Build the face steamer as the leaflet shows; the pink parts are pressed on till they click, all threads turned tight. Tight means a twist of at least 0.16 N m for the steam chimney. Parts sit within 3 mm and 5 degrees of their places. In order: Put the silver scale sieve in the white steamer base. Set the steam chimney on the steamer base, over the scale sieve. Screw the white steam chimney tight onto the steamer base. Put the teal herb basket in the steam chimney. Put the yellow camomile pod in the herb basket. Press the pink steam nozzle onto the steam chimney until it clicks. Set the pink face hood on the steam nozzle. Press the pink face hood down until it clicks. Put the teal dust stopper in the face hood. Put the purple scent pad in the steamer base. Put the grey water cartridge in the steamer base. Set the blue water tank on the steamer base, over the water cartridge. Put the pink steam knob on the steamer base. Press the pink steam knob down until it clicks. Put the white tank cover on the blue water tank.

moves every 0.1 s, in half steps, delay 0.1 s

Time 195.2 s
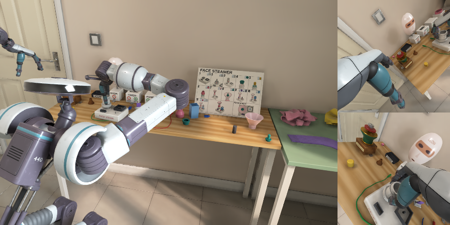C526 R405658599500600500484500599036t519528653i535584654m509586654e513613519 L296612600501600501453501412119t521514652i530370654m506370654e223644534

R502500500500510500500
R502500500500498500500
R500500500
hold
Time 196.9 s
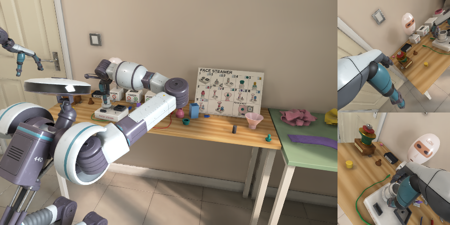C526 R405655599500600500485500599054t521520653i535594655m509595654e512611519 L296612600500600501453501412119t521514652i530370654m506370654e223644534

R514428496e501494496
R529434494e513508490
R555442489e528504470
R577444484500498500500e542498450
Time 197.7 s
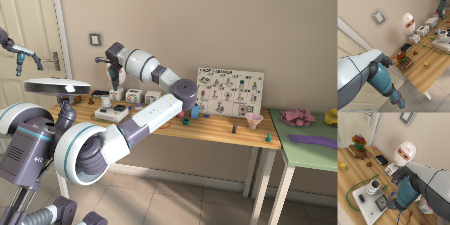C526 R426631594500600500484500599061t522517653i534598655m509599654e522609506 L296612600501600501453501412119t521514652i530370654m506370654e223644534

R616484474e550524425
R616490474e550528421
R614496475e545532425
R614500475500500500500e542532422
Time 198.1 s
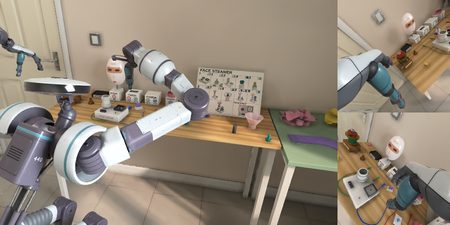C526 R449627589500600501483499599061t522517653i534598655m509599654e533614490 L296612600501600501453501412119t521514652i530370654m506370654e223644534

R614506475500498500500e538534422
R615514472e534532421
R614522475500498498500
R612526475
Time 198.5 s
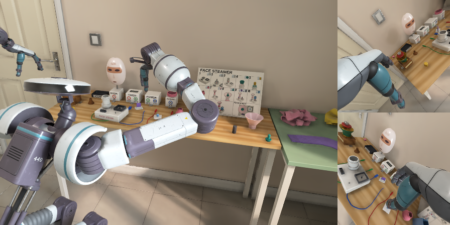C526 R472628584499600501482499598061t522517653i534598655m509599654e541621474 L296612600501600501453501412119t521514652i530370654m506370654e223644534

R612532475
R610538475500500500500e519534429
R608544476e517534427
R604550478502498500500e513536432
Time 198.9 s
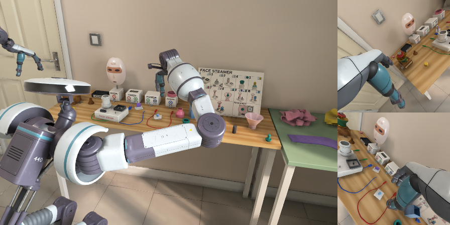C526 R495635579500600501482499598061t522517653i534598655m509599654e546629460 L296612600501600501453501412119t521514652i530370654m506370654e223644534

R600560479e510538438
R596564481e508536438
R588574480e505534447
R580578483500500500500e504534451
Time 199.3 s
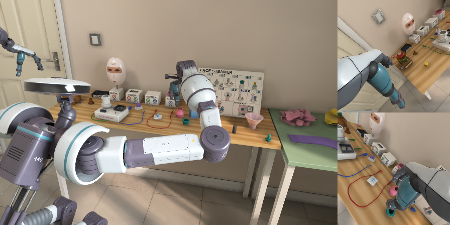C526 R515646574499600502481498598061t522517653i534598655m509599654e548636447 L296612600501600501453501412119t521514652i530370654m506370654e223644534

R565578487e502532455
R547572490e500524470
R524556495
R510540499
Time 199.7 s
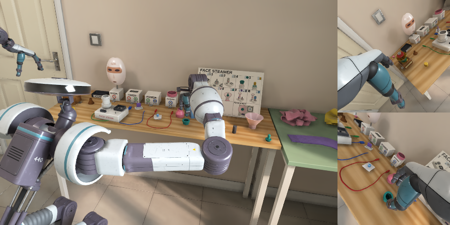C526 R529662571499600502480498598061t522517653i534598655m509599654e548643438 L296612600501600501453501412119t521514652i530370654m506370654e223644534

R502522500
hold
hold
hold
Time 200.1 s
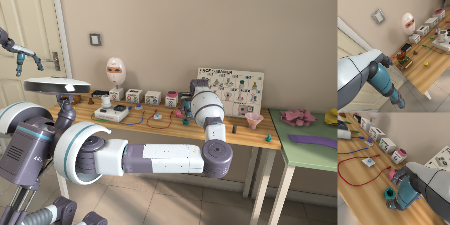C526 R530667571499600502481498598061t522517653i534598655m509599654e548644436 L296612600500600501453501412119t521514652i530370654m506370654e223644533

R500502500
R500506502500498500500
R501512504
R501520508
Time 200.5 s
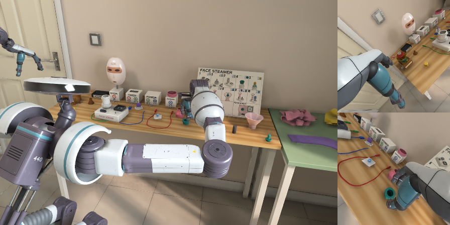C526 R530667571499600502480498598061t522517653i534598655m509599654e548644436 L296612600501600501453501412119t521514652i530370654m506370654e223644533

R501528508502498500500
R501532506
R503530504
R500524502
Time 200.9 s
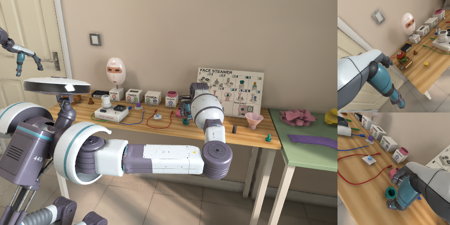C526 R530672572499600503479497598061t522517653i534598655m509599654e548646437 L296612600501600501453501412119t521514652i530370654m506370654e223644533

R500516500
R500508500
hold
hold
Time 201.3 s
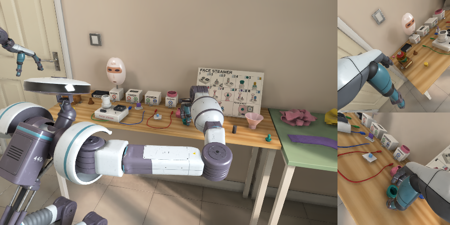C526 R530676572499600503479497598061t522517653i534598655m509599654e548647436 L296612600501600501453501412119t521514652i530370654m506370654e223644533

hold
Rt500505500i500497500m500497500
Rt500506500i500495500m500495500
Rt500506500i500495500m500495500
Rt500504500i500495500m500495500
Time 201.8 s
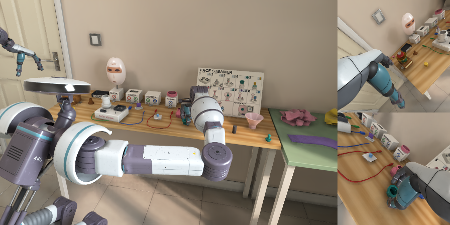C526 R530676572499600503479497598052t522522653i534595655m509595654e548647436 L296612600501600501453501412119t521514652i530370654m506370654e223644533

Rt500503500i500495500m500495500
Rt500503500i500495500m500495500
Rt500503500i500495500m500495500
Rt499504500i500495500m500495500
